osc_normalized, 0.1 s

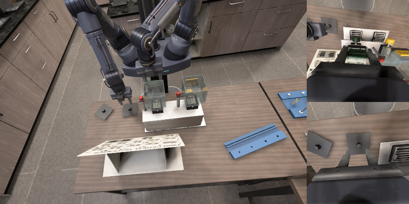R 374 -208 94, 1 0 -100, 1 100 0, 47. L 412 -17 293, 1 5 -100, 0 100 5, 59. Base. Camera 896 22 832, -56 -7 -83, 6 99 -13

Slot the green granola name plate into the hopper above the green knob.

[0.000, 0.000, 0.000, 0.000, 0.000, 0.000, 0.14, 0.003, -0.002, -0.006, 0.022, -0.011, -0.006, 0.10, 0.000, 0.000, 0.000]
